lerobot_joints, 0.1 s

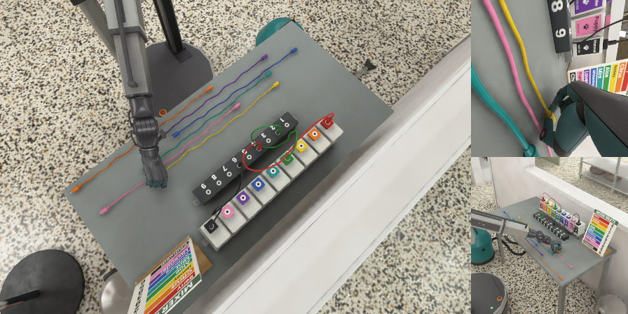R joints 28 68 166 -18 -17 -33, 700 -391 2, 6 -64 -77, 100 9 0, 0, tips 17 35 105, 20 58 104, 7 32 70, -8 29 64, -17 31 56. Torso joints 662. Base. Camera 1008 -258 948, -20 18 -96, 61 79 2
{"j1.pos": 28.4, "j2.pos": 68.5, "j3.pos": 166.2, "j4.pos": -18.1, "j5.pos": -17.1, "j6.pos": -32.7, "grip.pos": 0, "thumb_x.pos": 16.6, "thumb_y.pos": 35.2, "thumb_z.pos": 104.8, "index_x.pos": 20.0, "index_y.pos": 58.0, "index_z.pos": 103.7, "middle_x.pos": 6.9, "middle_y.pos": 32.3, "middle_z.pos": 69.8, "ring_x.pos": -7.9, "ring_y.pos": 28.5, "ring_z.pos": 64.3, "little_x.pos": -16.7, "little_y.pos": 31.0, "little_z.pos": 56.1, "t1.pos": 662.0, "forward.pos": 0.0, "left.pos": 0.0, "turn_left.pos": 0.0}

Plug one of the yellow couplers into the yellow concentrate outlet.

{"j1.pos": 28.2, "j2.pos": 69.6, "j3.pos": 159.1, "j4.pos": -18.0, "j5.pos": -17.9, "j6.pos": -32.5, "grip.pos": 0, "thumb_x.pos": 19.0, "thumb_y.pos": 51.1, "thumb_z.pos": 94.7, "index_x.pos": 21.9, "index_y.pos": 42.9, "index_z.pos": 94.2, "middle_x.pos": 6.9, "middle_y.pos": 32.4, "middle_z.pos": 69.7, "ring_x.pos": -8.6, "ring_y.pos": 28.5, "ring_z.pos": 62.5, "little_x.pos": -16.2, "little_y.pos": 30.8, "little_z.pos": 57.2, "t1.pos": 661.9, "forward.pos": 0.0, "left.pos": 0.0, "turn_left.pos": 0.0}
